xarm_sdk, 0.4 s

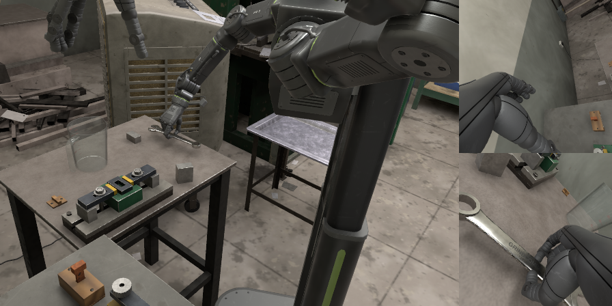R 461 -353 804, 0 0 -100, 43 90 1, 6, tips 14 26 90, 15 51 91, 5 37 53, -8 35 47, -18 35 43. L 333 423 1381, 0 0 -100, -100 0 0, 81, tips 13 10 103, 18 -89 104, 3 -90 105, -11 -90 102, -24 -88 86. Base. Camera 107 901 1548, 10 -85 -52, -98 -16 8
right.set_servo_cartesian([461.1, -352.7, 803.5, 179.7, 0.2, 154.4])
right.set_gripper_position(64)
right.move_thumb(14.4, 25.8, 90.1)
right.move_index(15.2, 51.5, 90.7)
right.move_middle(5.2, 37.4, 52.8)
right.move_ring(-8.1, 35.2, 47.4)
right.move_little(-18.4, 34.9, 42.6)
left.set_servo_cartesian([332.7, 422.5, 1381.0, 179.9, 0.0, -90.0])
left.set_gripper_position(850)
left.move_thumb(12.6, 10.4, 103.3)
left.move_index(17.7, -89.1, 104.2)
left.move_middle(3.4, -89.6, 105.2)
left.move_ring(-10.5, -90.1, 102.1)
left.move_little(-23.6, -87.9, 85.7)
base.move(0.0, 0.0, 0.0)

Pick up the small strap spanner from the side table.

right.set_servo_cartesian([457.0, -311.2, 823.6, 179.8, 0.1, 173.5])
right.set_gripper_position(0)
right.move_thumb(17.4, 47.5, 77.1)
right.move_index(19.1, 32.7, 78.3)
right.move_middle(5.2, 37.4, 52.7)
right.move_ring(-8.1, 34.9, 47.7)
right.move_little(-18.2, 34.9, 42.4)
left.set_servo_cartesian([332.8, 422.7, 1380.8, 179.9, -0.1, -90.0])
base.move(-0.1, -0.2, 0.0)
